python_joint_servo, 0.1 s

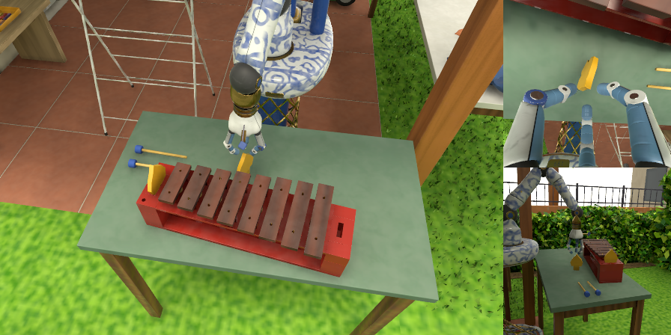R joints -19 33 -25 117 21 35 95, 460 -20 132, -2 -3 -100, -42 -91 3, 36, tips 0 -26 146, 23 13 147, -23 13 147. Torso joints 588. Base. Camera 1114 102 901, -60 -9 -79, -16 99 0
arm.servo_j([-0.325, 0.584, -0.431, 2.043, 0.362, 0.613, 1.652])
arm.gripper.move(0.036)
arm.move_thumb(0.000, -0.026, 0.146)
arm.move_index(0.023, 0.013, 0.147)
arm.move_middle(-0.023, 0.013, 0.147)
torso.move(0.588)
base.move(0.000, 0.000, 0.000)

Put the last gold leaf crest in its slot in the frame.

arm.servo_j([-0.314, 0.555, -0.376, 2.182, 0.411, 0.334, 1.593])
